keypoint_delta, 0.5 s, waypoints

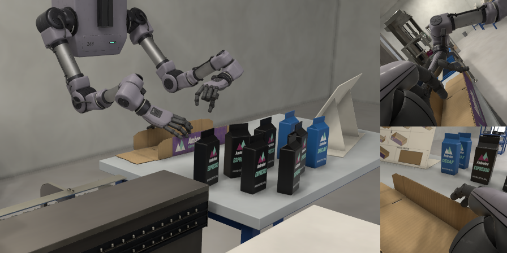R -63 488 1869, 28 83 48, 91 -8 -40, 96, tips 15 -38 106, 29 132 105, 5 134 105, -19 133 102, -45 125 82. L 70 424 2050, -26 91 -33, 58 41 70, 46, tips 15 -3 124, 24 -85 122, 5 -43 74, -11 -40 66, -27 -38 60. Base. Camera 1354, 1 24 97, 100 -3 0

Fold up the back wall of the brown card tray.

R500514499494494506495502507t492497495i500500500m500495505r500501500l501499502 L499529562457473446487466476t500486492i500509493m500500500r500500499l500500499 B500500500
